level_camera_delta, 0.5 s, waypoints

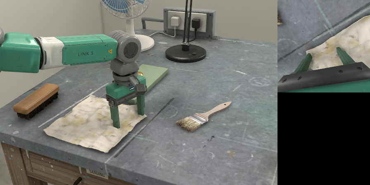R -57 549 869, 0 100 1, -75 1 -66, 82. Base. Camera 563, -2 47 88, 100 5 0

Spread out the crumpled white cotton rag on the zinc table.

R510480515499495500528
